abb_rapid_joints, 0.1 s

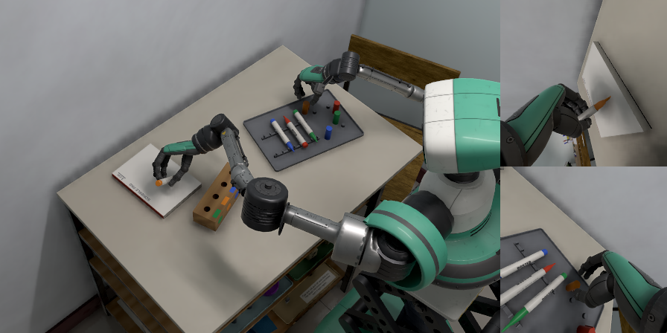R joints 53 34 -37 100 32 -82 35, 606 -171 71, 1 1 -100, 100 4 1, 27, tips 15 26 124, 24 68 126, 6 68 125, -10 40 66, -22 39 60. L joints 101 25 -112 61 45 -82 48, 677 325 64, -20 69 -70, -96 -27 0, 9, tips 15 -35 124, 21 -59 125, 4 -59 124, -12 -59 121, -28 -57 109. Torso joints 205. Base. Camera -145 918 1486, 39 -44 -80, -72 -69 3
T_ROB_R: MoveAbsJ [52.7,34.4,-37.0,100.2,31.9,-82.0,35.0], vmax, fine, tool0;
T_ROB_R: g_MoveTo 27.3;
T_ROB_R: Set_thumb [15.1,25.6,124.3];
T_ROB_R: Set_index [23.7,68.1,125.5];
T_ROB_R: Set_middle [6.0,67.7,125.4];
T_ROB_R: Set_ring [-9.9,40.2,66.1];
T_ROB_R: Set_little [-21.6,39.1,59.6];
T_ROB_L: MoveAbsJ [100.6,25.4,-112.3,61.2,44.7,-82.2,47.8], vmax, fine, tool0;
T_ROB_L: g_MoveTo 9.2;
T_ROB_L: Set_thumb [15.2,-34.8,123.7];
T_ROB_L: Set_index [21.4,-59.1,125.0];
T_ROB_L: Set_middle [3.7,-59.0,124.3];
T_ROB_L: Set_ring [-12.5,-58.7,121.3];
T_ROB_L: Set_little [-27.6,-57.0,109.4];
Set_torso [204.7];
Set_base [0.0,0.0,0.0];

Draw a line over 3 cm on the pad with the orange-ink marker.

T_ROB_R: MoveAbsJ [51.6,34.2,-37.3,99.9,30.2,-81.6,36.7], vmax, fine, tool0;
T_ROB_R: g_MoveTo 27.9;
T_ROB_R: Set_thumb [15.2,25.5,124.3];
T_ROB_R: Set_index [23.9,68.0,124.7];
T_ROB_R: Set_middle [5.9,67.9,125.4];
T_ROB_R: Set_ring [-9.9,40.3,66.1];
T_ROB_R: Set_little [-21.2,39.1,58.9];
T_ROB_L: MoveAbsJ [101.0,28.7,-112.5,64.0,43.8,-81.6,48.0], vmax, fine, tool0;
T_ROB_L: g_MoveTo 0.0;
T_ROB_L: Set_thumb [14.0,-53.9,116.6];
T_ROB_L: Set_index [20.0,-48.5,121.2];
T_ROB_L: Set_middle [4.0,-55.0,122.4];
T_ROB_L: Set_ring [-11.7,-55.2,120.8];
Set_base [-0.2,0.0,0.0];
